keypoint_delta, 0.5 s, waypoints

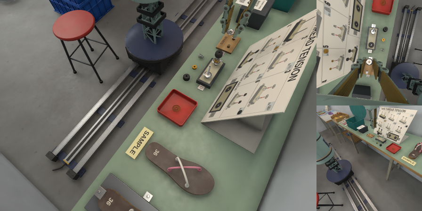R 224 470 542, 0 100 0, -83 0 56, 29. Camera 1381, -6 89 46, 100 7 0

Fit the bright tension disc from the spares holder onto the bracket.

R427509393494500502504500496
